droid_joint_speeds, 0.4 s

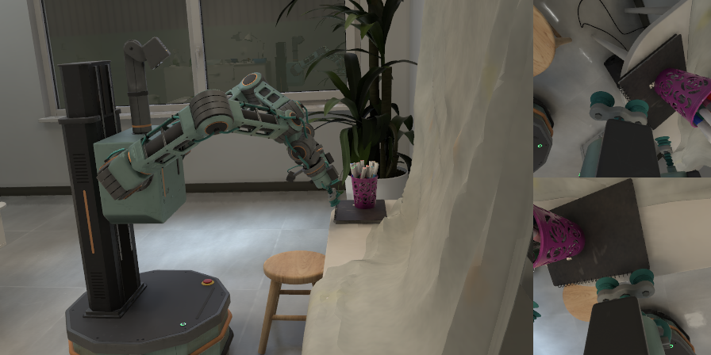R joints 124 16 55 90 49 -8 -12, 663 -99 645, 47 13 -87, 1 -99 -14, 40. L joints 124 17 57 93 50 -7 34, 644 83 643, 46 -15 -88, 61 -67 43, 40. Torso joints 264. Camera 727 -1664 1114, -16 96 -24, 99 15 -6

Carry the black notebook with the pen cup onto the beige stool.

[-0.03, -0.05, -0.01, -0.09, 0.01, -0.09, -0.06, 0.00, -0.02, -0.03, -0.01, -0.07, 0.00, -0.06, -0.04, 0.00, 0.000]
